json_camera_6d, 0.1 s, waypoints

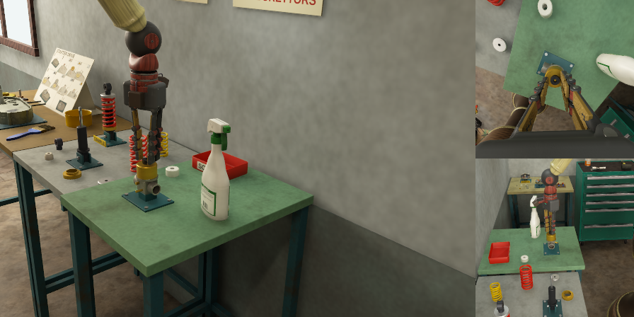R -228 -14 1138, -5 93 36, 94 17 -31, 28. Camera 539, 5 -93 -36
{"arm": {"position": [-0.228, -0.014, 1.138], "rotation": [0.349, -0.324, 0.879, 0.936, 0.169, -0.309], "gripper": 0.028}}

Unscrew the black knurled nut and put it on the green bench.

{"arm": {"position": [-0.228, -0.013, 1.139], "rotation": [0.666, -0.239, 0.707, 0.745, 0.275, -0.608], "gripper": 0.028}}
